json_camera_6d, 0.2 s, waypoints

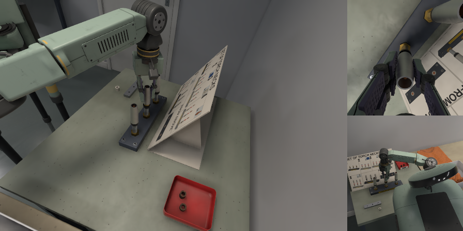R -94 -77 599, -13 69 71, 94 -13 30, 24. Base. Camera 526, 14 -69 -71
{"arm": {"position": [-0.094, -0.077, 0.599], "rotation": [-0.305, -0.714, 0.631, 0.943, -0.134, 0.304], "gripper": 0.024}, "base": [0.000, 0.000, 0.000]}

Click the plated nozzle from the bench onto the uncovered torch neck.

{"arm": {"position": [-0.095, -0.071, 0.605], "rotation": [-0.304, -0.716, 0.629, 0.943, -0.131, 0.307], "gripper": 0.001}, "base": [0.000, 0.000, 0.000]}
